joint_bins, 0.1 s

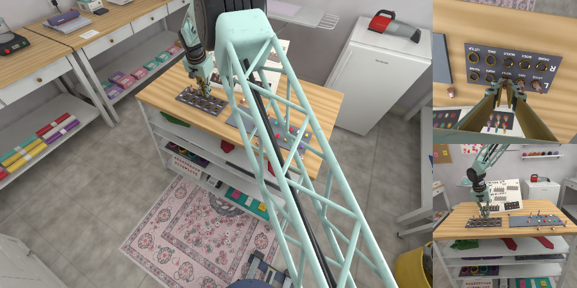R joints -48 66 59 -15 47 58, 791 764 53, 24 0 -97, 0 100 0, 11. Torso joints 216. Camera 43 248 777, 52 31 -80, 51 -86 0

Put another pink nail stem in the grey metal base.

128 128 128 128 128 128 39 128
